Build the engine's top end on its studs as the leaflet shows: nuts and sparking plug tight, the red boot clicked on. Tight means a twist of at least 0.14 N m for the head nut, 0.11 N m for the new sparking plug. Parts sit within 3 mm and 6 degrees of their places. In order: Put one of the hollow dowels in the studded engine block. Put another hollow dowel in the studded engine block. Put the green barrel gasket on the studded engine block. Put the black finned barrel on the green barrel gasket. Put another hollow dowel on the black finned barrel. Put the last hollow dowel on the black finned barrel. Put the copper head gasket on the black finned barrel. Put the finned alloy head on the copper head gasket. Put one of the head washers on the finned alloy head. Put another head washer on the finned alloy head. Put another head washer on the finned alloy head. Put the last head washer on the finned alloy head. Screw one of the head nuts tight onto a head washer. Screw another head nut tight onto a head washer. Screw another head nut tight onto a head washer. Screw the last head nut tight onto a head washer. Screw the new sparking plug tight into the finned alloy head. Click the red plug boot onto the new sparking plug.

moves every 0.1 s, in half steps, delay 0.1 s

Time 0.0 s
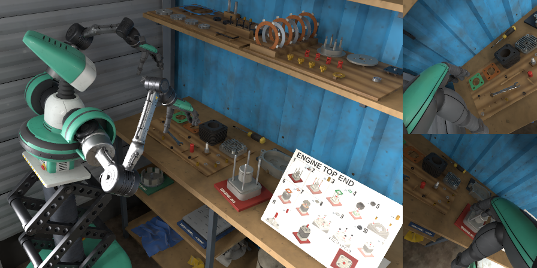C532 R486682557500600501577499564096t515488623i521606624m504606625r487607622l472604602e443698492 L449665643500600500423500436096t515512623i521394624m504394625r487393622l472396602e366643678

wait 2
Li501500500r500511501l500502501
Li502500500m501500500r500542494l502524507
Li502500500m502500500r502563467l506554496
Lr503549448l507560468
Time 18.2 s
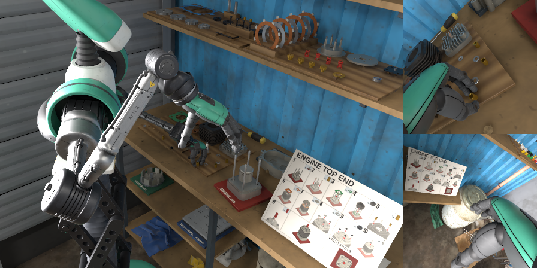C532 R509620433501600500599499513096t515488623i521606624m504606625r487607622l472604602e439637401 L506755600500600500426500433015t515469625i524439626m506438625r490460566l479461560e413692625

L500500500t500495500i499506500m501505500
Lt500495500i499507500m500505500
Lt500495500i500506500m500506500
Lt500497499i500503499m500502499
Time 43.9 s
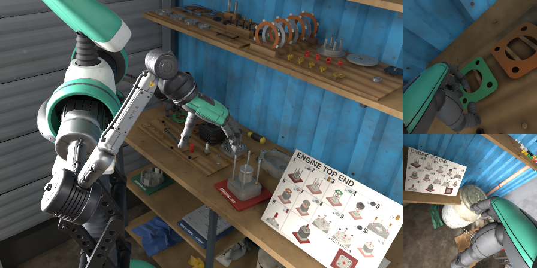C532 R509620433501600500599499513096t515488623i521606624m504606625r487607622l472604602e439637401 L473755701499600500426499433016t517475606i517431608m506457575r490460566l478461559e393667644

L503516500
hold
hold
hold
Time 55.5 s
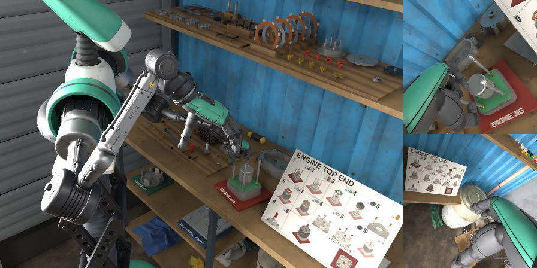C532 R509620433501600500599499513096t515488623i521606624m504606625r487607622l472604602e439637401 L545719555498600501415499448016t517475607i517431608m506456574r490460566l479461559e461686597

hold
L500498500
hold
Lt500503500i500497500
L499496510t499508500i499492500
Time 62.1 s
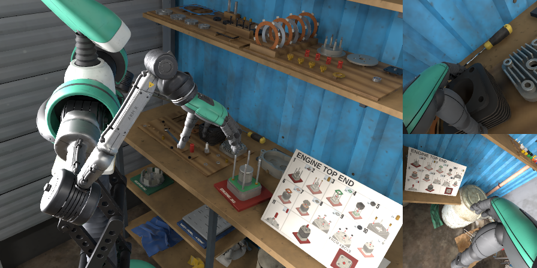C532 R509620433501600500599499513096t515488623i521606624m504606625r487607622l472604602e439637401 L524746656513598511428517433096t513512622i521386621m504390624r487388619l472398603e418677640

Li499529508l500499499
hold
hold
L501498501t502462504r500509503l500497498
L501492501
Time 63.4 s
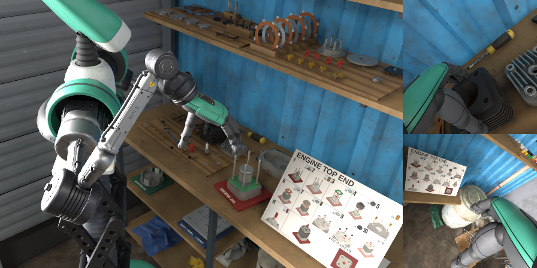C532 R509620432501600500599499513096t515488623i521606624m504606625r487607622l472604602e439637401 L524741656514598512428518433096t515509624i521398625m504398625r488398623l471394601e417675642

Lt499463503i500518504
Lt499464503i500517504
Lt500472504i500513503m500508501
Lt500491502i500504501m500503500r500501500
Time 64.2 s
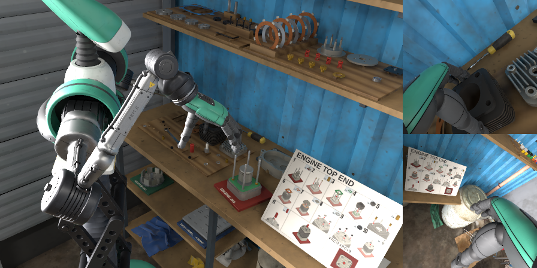C532 R509620433501600500599499513096t515488623i521606624m504606625r487607622l472604602e439637401 L524741657514598512428518433096t514514622i521397625m504398626r488397622l471393600e417675642

L501502504t500501499i500494497m500494498r500494498l500495496
L501502504t500507496i500491495m500490495r500488494l500490492
Lt501510493i500486492m500488493r500485491l499488490
L501504501t503510493i500487493m500490494r500492495
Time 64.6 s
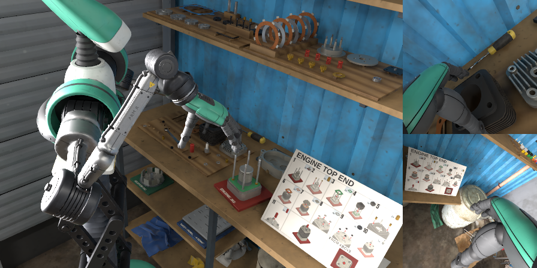C532 R509620433501600500599499513096t515488623i521606624m504606625r487607622l472604602e439637401 L525740658513598512428518433096t515524617i521389622m504386621r488384617l471382591e418675642

L501504501t500505496i500490494r500496497l500498498
Lt497499500i501492495l501501501
L500500500t499498501i501494495l501502502
Lt500498501i500495496l501503503
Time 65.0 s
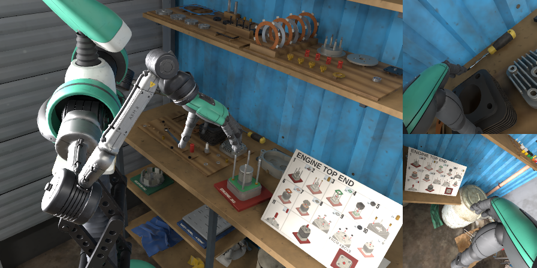C532 R509620433501600500599499513096t515488623i521606624m504606625r487607622l472604602e439637401 L525741658513598512428517433096t514527614i521382619m504381618r488380614l471381590e418676642

Lt501499501i500496497
Li500496497
Li500496496
Li500496497
Li500496497
hold
L500504500497500503500
L499512499490498510500
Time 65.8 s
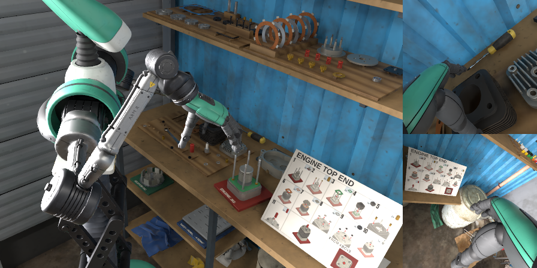C532 R509620433501600500599499513096t515488623i521606624m504606625r487607622l472604602e439637401 L525741658513599512428517433096t515525616i521381618m504381618r488380614l472383593e418676642

L497518497487496513500
L497520497490496510500
L497518497494498506500
hold
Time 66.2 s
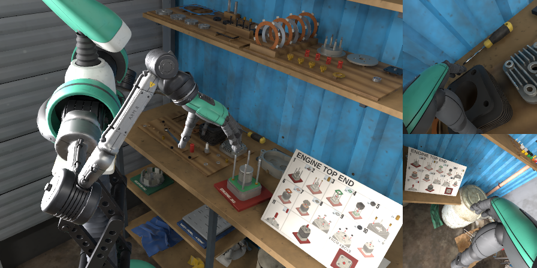C532 R509620433501600500599499513096t515488623i521606624m504606625r487607622l472604602e439637401 L525744657506600505428508431096t515525616i521381618m504381618r488380614l472383593e421676641

Li501497497
Li501496496
Li501496495
Li501496494
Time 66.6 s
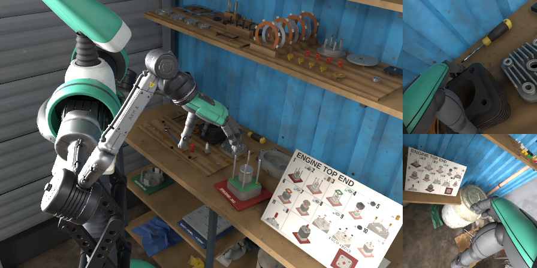C532 R509620433501600500599499513096t515488623i521606624m504606625r487607622l472604602e439637401 L524745657505600504428506431096t515526616i521379617m504381618r488380614l472383593e421677640

Lt500498501i500508504m500504502r500503502l500503503
Lt500491505i500514509m500509506r500508506l500508507
Lt500488506m500512507r500512507l500511509
Lt500491505i500509504m500512505r500513505l500510507
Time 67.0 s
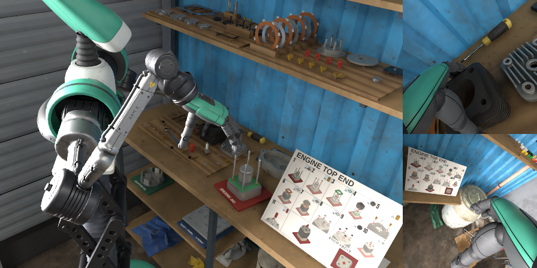C532 R509620433501600500599499513096t515488623i521606624m504606625r487607622l472604602e439637401 L525745657505600504428506431096t515521619i521385620m504387622r488385618l472389598e421677640

Lt500501499i500504501m500513502r500513503l500509506
Lt501498499i499511504m500502500r500499500l500503502
Lt502495500r499501501
Lt500494502i500511505m500503502r500504501l500502501
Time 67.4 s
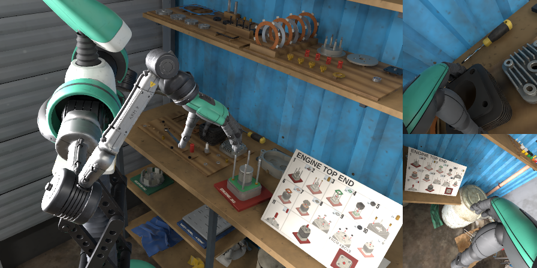C532 R509620433501600500599499513096t515488623i521606624m504606625r487607622l472604602e439637401 L525745657505600504428507431096t515518619i521390622m504393624r488392621l472398604e421676641

Lt500498501i500509504m500503501r500499500
Li500510504m500503501r500503501
L496506496i499512504m500502500
Lm500501500r500503501
Lt500498501i499510504r500501500
hold
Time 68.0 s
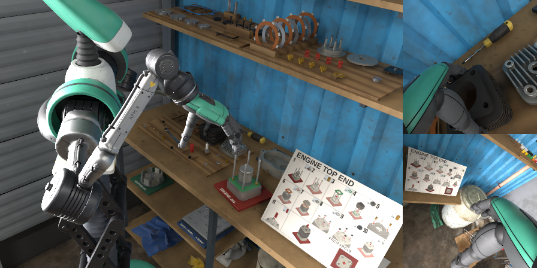C532 R509620433501600500599499513096t515488623i521606624m504606625r487607622l472604602e439637401 L525745657506600504428507431096t515517620i521389622m504394625r487394621l472400605e421677641

hold
Li500511504r500502501
hold
hold
hold
L497506497
L499506499
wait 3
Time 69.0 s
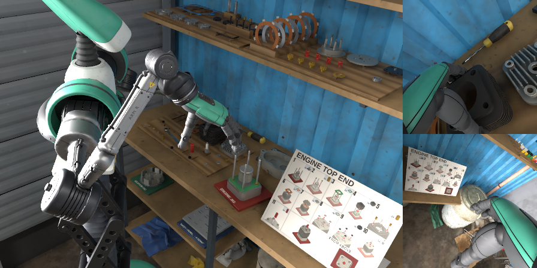C532 R509620433501600500599499513096t515488623i521606624m504606625r487607622l472604602e439637401 L525745658506600504428507431096t516517619i521390622m504394625r488394622l472400605e422677640

hold
Lt501497500r501500500
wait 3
L494504494t500498501i499507503m500501500r499501500
L493500493501500501500t500499500i500502501r499500500
Lt500501500i500501500m500499500r500499500
L494502494500500500500t501502500i500500499m500499500r501499500l500499499
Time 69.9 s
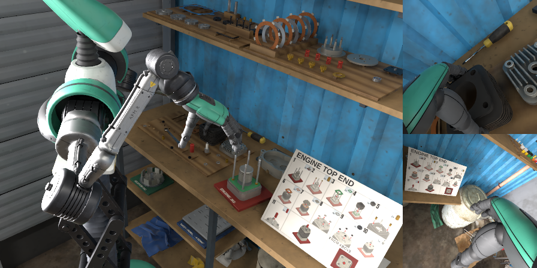C532 R509620433501600500599499513096t515488623i521606624m504606625r487607622l472604602e439637401 L525744657506600505428508431096t516517619i521388621m504394625r488393621l472400605e421677641

Lt501503499i500499499m500498499r501498499l500498499
Lt500503499i500498499m500497499r500498499l500497499
Lt501506497i500494496m500493496r500493496l500494496
Lt499510494i500489490m500489492r500487492l500486490
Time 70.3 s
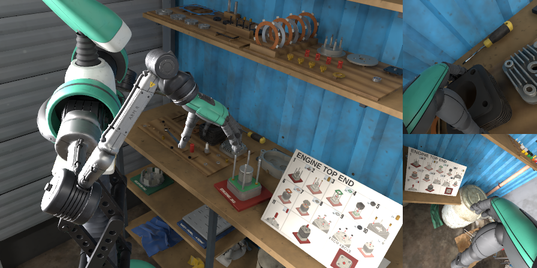C532 R509620433501600500599499513096t515488623i521606624m504606625r487607622l472604602e439637401 L525744657506600505428508431096t516521618i521386620m504390624r488390620l472398603e421677641

Lt499507496i500494493m500489492r500491494
Li500493493r499493495l499490492
Lt499498500i500500499r499498498l500495496
Li500501501l500497497
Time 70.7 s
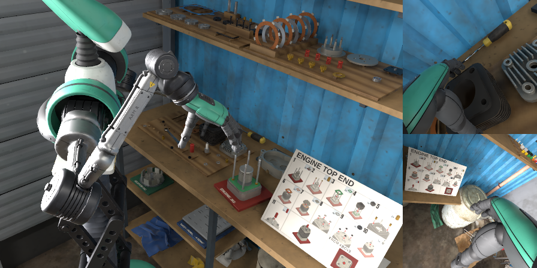C532 R509620433501600500599499513096t515488623i521606624m504606625r487607622l472604602e439637401 L524745657506600505428508431096t515529614i521376612m504379616r488379613l472385594e421677641

Lt500498501m500503502r500504502l500503503
Lt500495503i500506505m500508506r500509506l500510508
Lt501488507i500511508m500512508r500511508l500511509
Lt500490506i500512508m500512507r500511507l500510507
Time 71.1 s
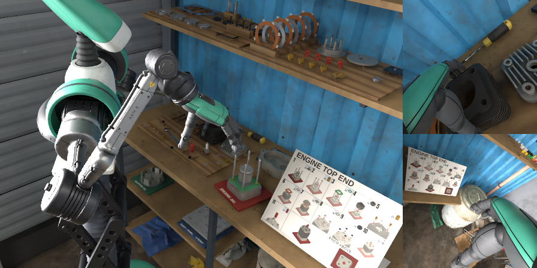C532 R509620433501600500599499513096t515488623i521606624m504606625r487607622l472604602e439637401 L524745657506600505428508431096t515523616i521381616m504384620r487385616l472390598e421677641

Li500513507m500512504r500512504l500510506
Lt500503499i500503501m500500499r500502500l500502501
Lt501494501i500508503m500502500r500501500
L497502497t502478505i499514504m500505501
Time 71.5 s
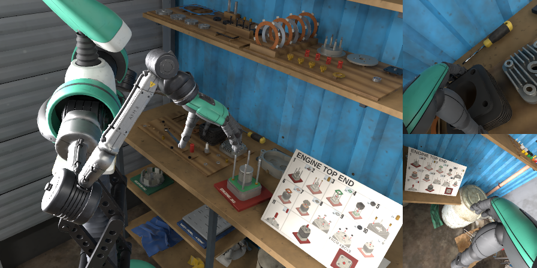C532 R509620433501600500599499513096t515488623i521606624m504606625r487607622l472604602e439637401 L525744657506600505428508431096t514519620i521389622m504391623r487392620l472399604e421676641

Lt502468506i499521505m500510502r500504501
Lt501472504i499521504m500510501r500506502
Lt501470504i500526507m500516502l500503502
Lt500467503
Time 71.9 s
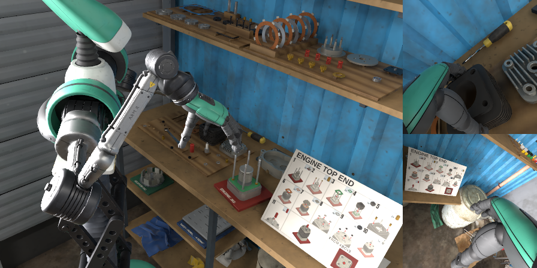C532 R509620433501600500599499513096t515488623i521606624m504606625r487607622l472604602e439637401 L525744657506600505428508431096t515513622i521391622m504393624r487392621l472397603e421676641

Lm500515502r500506502
Li499528507
hold
hold
L497500500t500468502r501507502
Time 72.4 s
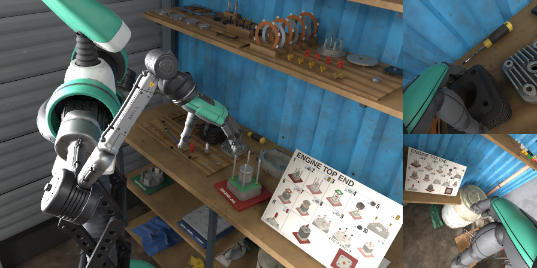C532 R509620433501600500599499513096t515488623i521606624m504606625r487607622l472604602e439637401 L525744657507600505428508431096t515512622i521388622m504393625r487392621l472400604e421676641

L497496500
L500492500
L500488500
L500484500t498470502i499529508r500509502
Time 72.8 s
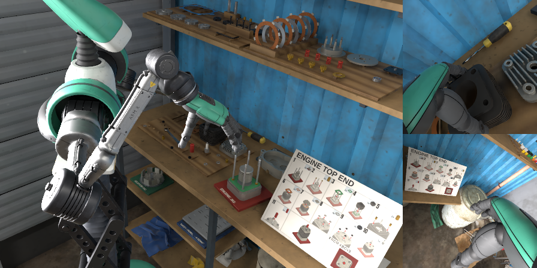C532 R509620433501600500599499513096t515488623i521606624m504606625r487607622l472604602e439637401 L524743657506600505428508431096t517511623i521387621m504391625r488391621l472400604e420676641

L501482501
L501480501t495471501i500532507m501518501
L500476500
L499480499
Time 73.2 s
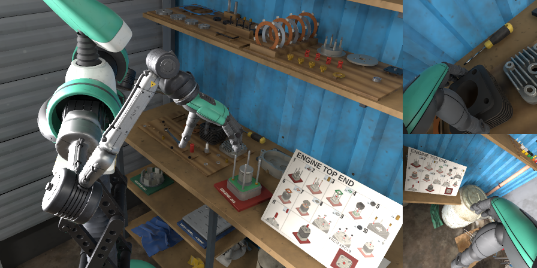C532 R510620433501600500599499513096t515488623i521606624m504606625r487607622l472604602e439637401 L525742657506600505428508431096t518510623i521389622m504390625r487390621l472400604e420675642

L500478497
L496490499t496474501m500524500l500501500
Lt497465503i499529502m500521499r500504501l500505502e503492506
Lt497467503i499528502m500520500l500507503
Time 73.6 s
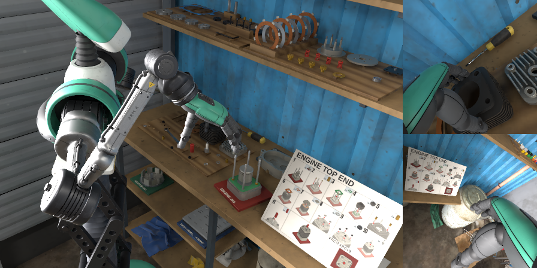C532 R509620433501600500599499513096t515488623i521606624m504606625r487607622l472604602e439637401 L524739657507600506428509431095t515507624i521398625m505398625r488397622l472401605e420675642

Li500524502m500517500r500502500
L500500500500500500500t499465504i500517501m500512500r500501500
hold
Lt500465505r500501500
